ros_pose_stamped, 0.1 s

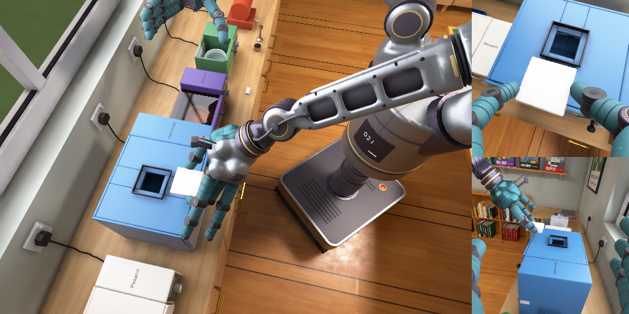R 647 -539 540, 63 77 -7, 77 -63 10, 202, tips 0 -119 232, 37 116 235, 0 116 235, -37 116 235. L 856 -160 390, 58 -29 -76, -46 -89 -1, 78, tips 0 45 231, 37 -165 206, 0 -61 237, -37 -165 206. Camera 930 168 1159, -25 -37 -89, -84 54 1
right_pose: {position: {x: 0.6474, y: -0.5386, z: 0.5404}, orientation: {x: -0.644, y: -0.346, z: -0.631, w: 0.259}}
right_gripper: {position: 0.2017}
right_thumb: {thumb_x: 0.0000, thumb_y: -0.1190, thumb_z: 0.2321}
right_index: {index_x: 0.0368, index_y: 0.1163, index_z: 0.2347}
right_middle: {middle_x: 0.0000, middle_y: 0.1163, middle_z: 0.2347}
right_ring: {ring_x: -0.0368, ring_y: 0.1163, ring_z: 0.2347}
left_pose: {position: {x: 0.8558, y: -0.1601, z: 0.3896}, orientation: {x: 0.911, y: -0.223, z: 0.338, w: 0.076}}
left_gripper: {position: 0.0784}
left_thumb: {thumb_x: 0.0000, thumb_y: 0.0454, thumb_z: 0.2314}
left_index: {index_x: 0.0368, index_y: -0.1646, index_z: 0.2063}
left_middle: {middle_x: 0.0000, middle_y: -0.0613, middle_z: 0.2366}
left_ring: {ring_x: -0.0368, ring_y: -0.1646, ring_z: 0.2063}

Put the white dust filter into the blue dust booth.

right_pose: {position: {x: 0.6465, y: -0.5387, z: 0.5408}, orientation: {x: -0.644, y: -0.347, z: -0.631, w: 0.259}}
left_pose: {position: {x: 0.8759, y: -0.1995, z: 0.3807}, orientation: {x: 0.908, y: -0.222, z: 0.346, w: 0.078}}
left_gripper: {position: 0.0634}
left_thumb: {thumb_x: 0.0000, thumb_y: 0.0323, thumb_z: 0.2281}
left_index: {index_x: 0.0369, index_y: -0.1648, index_z: 0.2065}
left_middle: {middle_x: 0.0000, middle_y: -0.0442, middle_z: 0.2347}
left_ring: {ring_x: -0.0369, ring_y: -0.1648, ring_z: 0.2065}
